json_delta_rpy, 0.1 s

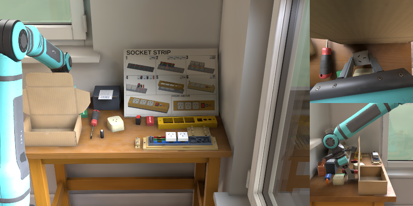R 530 300 40, -25 -32 -91, -79 61 0, 44. Base. Camera -410 -989 918, 68 57 -47, 64 -77 0

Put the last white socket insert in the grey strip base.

{"arm": {"position": {"x": 12.1, "y": -10.9, "z": 8.4}, "rotation": {"roll": -0.8, "pitch": 0.5, "yaw": 2.4}, "grip": 0.31}}
